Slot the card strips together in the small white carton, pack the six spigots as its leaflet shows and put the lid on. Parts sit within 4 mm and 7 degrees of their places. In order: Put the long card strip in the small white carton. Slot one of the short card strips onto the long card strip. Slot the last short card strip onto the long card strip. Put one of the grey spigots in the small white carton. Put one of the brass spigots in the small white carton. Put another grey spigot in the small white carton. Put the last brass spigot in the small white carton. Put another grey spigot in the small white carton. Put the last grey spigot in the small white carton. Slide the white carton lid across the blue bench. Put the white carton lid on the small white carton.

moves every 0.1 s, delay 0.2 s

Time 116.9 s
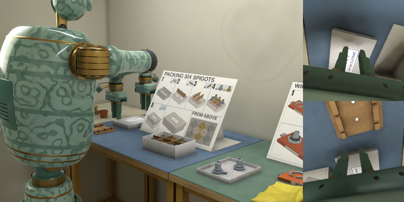C511 R456607692499600499435500576026e493534632 L491603722499600500566500425026e417548725

L510512509
R499500500 L504509504
hold
hold
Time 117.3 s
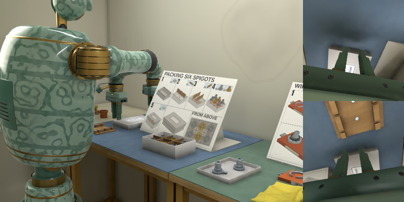C511 R456607692499600499435500576026e493534632 L498607728499600500565501424026e427548718

hold
hold
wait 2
L499500500
R499499500
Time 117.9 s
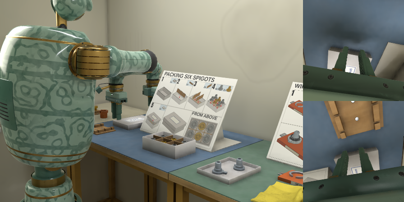C511 R456607692499600499435500576026e493534632 L498607729499600501565501424026e427549718

hold
hold
hold
R501504500 L498504498
R502510500500499500500 L495510497
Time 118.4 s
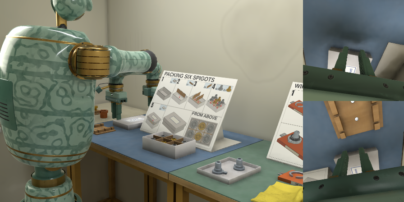C511 R456607692499600499435500576026e493534632 L498607729500600501565501424026e427549718

R502516500 L495516498500499500500
R502519501 L497518499
R501517501 L499517499
R501512501 L499512499
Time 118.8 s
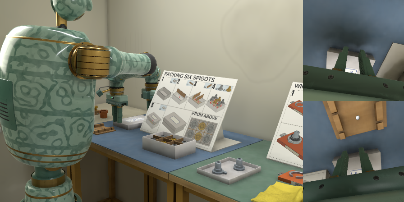C511 R457612693499600499434500575026e493537632 L497612728500600501566501424026e425551718

R501507501 L498506498
R502503501 L497503497
R502500501 L497501498
R502499502 L497500498
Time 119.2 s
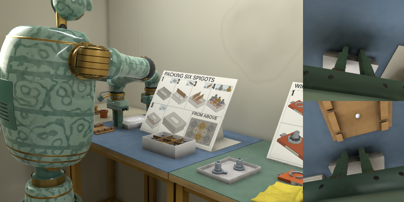C511 R457616693499600499434500575026e491541633 L496617727499600500565501424026e425554717

R502499502
hold
L499500498
hold
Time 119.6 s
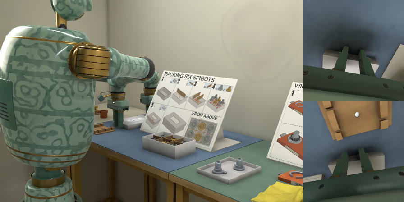C511 R458616694499600499434500575026e491541633 L495617727500600501566501424026e424555718

hold
R503491501 L498491498
R503482501 L498482497
R503472500 L497472496
R502467498 L496468494
R501466493501498499500 L494467491499499501500
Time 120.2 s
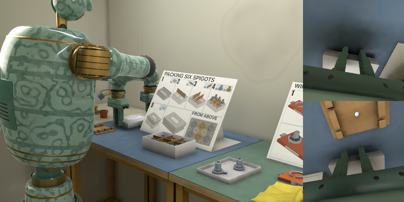C511 R458613694499600499434500575026e492539633 L495614727500600501566501425026e423553719

R500469487501496500500 L490471488499496501500
R501477479501491500500 L486478487499491501500
R502485474500487499500 L482486486499488501500
R502491471500485499500 L479493483499486501500
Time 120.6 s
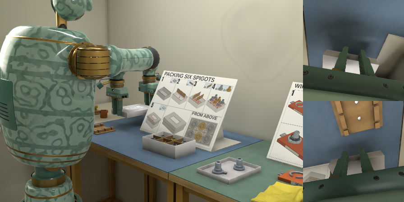C511 R457600690499600500432499573026e496530631 L494601724500600501568501427026e421547723

R501495469500485499500 L477497480499485501500
R501498467500485499500 L475499477499485501500
R501499467500485499500 L475499476499485502500
R502499468500485500500 L475500475498485502500
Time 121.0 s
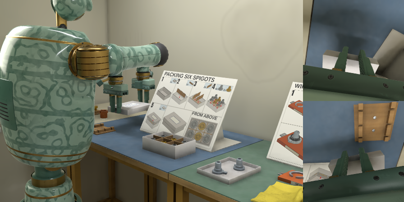C511 R457596680499600500420499560026e505527624 L487597720501600502580501440026e414545727

R503499469500485500500 L475500475498485501500
R505499470500485499500 L477500474499486501500
R507499470500485499500 L479500473499486501500
R510499471500485499500 L482500472498485501500
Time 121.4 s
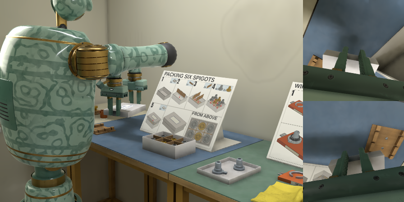C511 R457596663498600500407499538026e512526617 L476597710500600502593500462026e407543731

R512499472500485499500 L484500471498485501500
R515499472501486499500e517506473 L487500470499486502500
R518500472501486499500 L490500469499486502500
R522500470500485499500 L495499466499486501500
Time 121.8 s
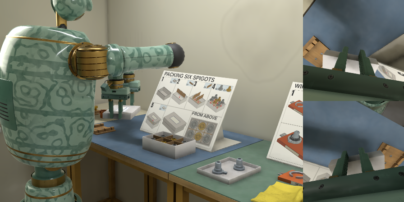C511 R460596652499600499402499518026e519527608 L470597701501600502598500481026e405541732

R526499468500485499500 L498499463499486501500
R528499468500486499500 L503499462499487501500
R531499470501487499500 L507500462499487500500
R533499472501488500500 L510500463499487500500
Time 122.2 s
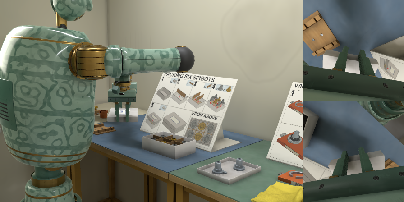C511 R470596637499600499400499493026e527529593 L468597687500600502600500506026e410539730

R534499473500489500500e506507446 L512499465499488500500
R535499475500489499500 L515499466499489500500
R535499476500489499500 L516499466499489500500
R535500476500489499500 L517499466498489500500
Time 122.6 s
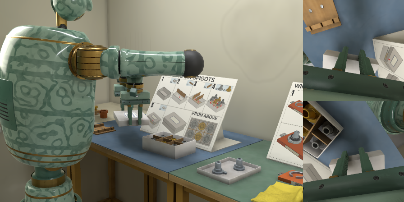C511 R484596625498600499403498475026e532531571 L472597673500600502597500525026e422536724

R535499476501489499500 L517499466499490500500
R535499477501489499500 L517499466499489500500
R535499477500489499500 L518499466499489500500
R534499478500489499500 L518499466499489499500
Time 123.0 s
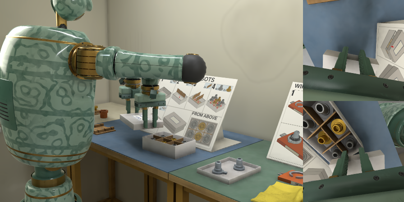C511 R499596614499600500409499459026e531532549 L479597660499600502592500540026e434534715

R534499478500489500500 L518499466499489499500
R534499477500489500500 L518499465500489499500
R533499478500489499500 L518499465500489500500
R530499480500489499500 L517499467499490499500
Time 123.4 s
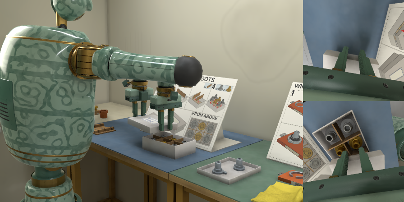C511 R512596606499600500416499446026e526533534 L486597648499600501585500553026e444532703

R527499482500490500500 L516499471499491499500e512503471
R521499486500493500500 L513499477500493499500
R515499490500495500500 L510499483500495499500
R508499495 L505499490499497499500
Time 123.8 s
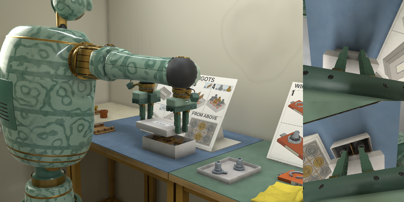C511 R528596597499600499426499432026e521532525 L495597633499600501574500567026e451532689

hold
hold
hold
R500498505496499502500 L502502502495500502500
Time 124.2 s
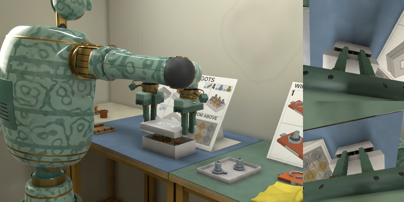C511 R532596594499600499430499429026e520532523 L498597628499600501571500571026e453532684

R501498508492499504500 L504505505491500504500
R500502509492500502500 L504511505491500502500
R498507506495500499500 L502515502495500499500
R496510502 L500515498498500498500
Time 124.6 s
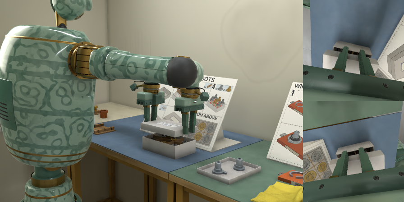C511 R533596594498600495430495429026e523532528 L498597629497600496570505571026e452535686

R496511500 L500512497
R497507498 L500507496499500499500
R498503497 L500503494
R498502496501500501500 L500500494500500500500
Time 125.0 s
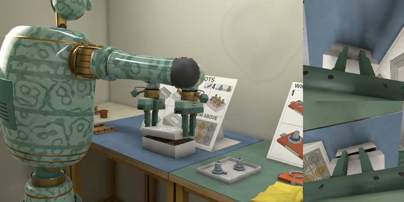C511 R533599596498599488430491429026e524533531 L498603630497599490571509570026e451540688

R498502497 L500499496501500501500
R499504498503500503500 L500499497502500502500
R499506499504500504500 L500499498503500503500
R499508499503500503500 L500501498
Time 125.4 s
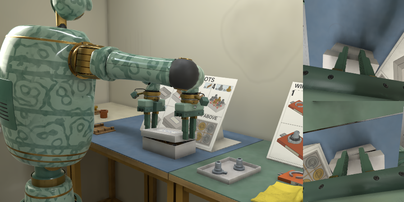C511 R533601594498599489430490429026e524534529 L498605628496599490570509570026e451541686

R499508500502500502500 L500503498502500501500
R499507500 L500506499
R499507500501500500500 L500507499
R498507500502500498500 L500507499501500498500
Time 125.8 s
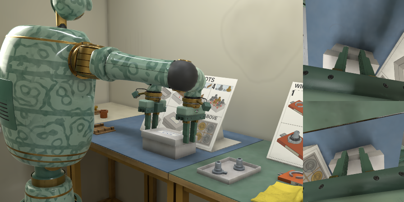C511 R533605593493600493430490429026e523535528 L498605628493600494570509571026e452540683

R498506501504500496500 L499506499503500496500
R498505501505500496500 L499505499505500495500
R498504501504500496500 L500505500504500495500
R498502501503500497500 L500503500502500497500
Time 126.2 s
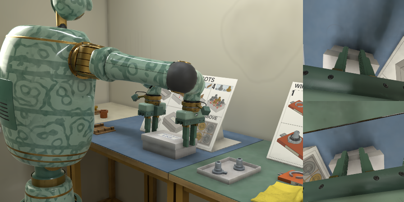C511 R533608593496600496430494429026e522536526 L498608628495600497570506571026e452541682

hold
hold
R500500499 L498500501
R502498497 L497498503
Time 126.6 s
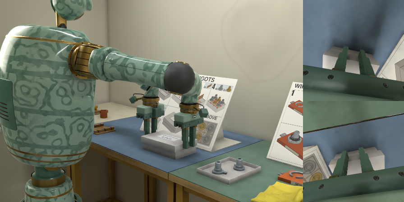C511 R533609593500600500430500429026e520536524 L498610628500600501570500571026e452541682

R503489496 L496489505501500500500
R504478496500500500519 L495478505501500500520
R505467494 L493468506
R507461491500500500525 L491461508500500500537
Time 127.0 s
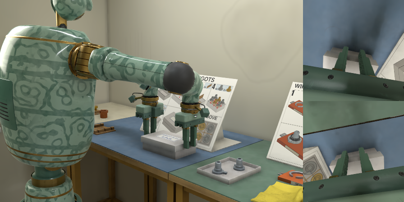C511 R534608593500600500430500429026e520535523 L497609628500600501570500571026e452540684

R509459490 L489459510
R509461490500500500511 L489461509500501501512
R508468492 L491468508
R506477493 L493476506
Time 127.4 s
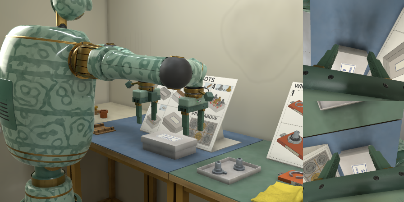C511 R537592589500600501430501429069e517531519 L494593632501600501570499571069e451529690

R503487496 L496487503
hold
hold
hold
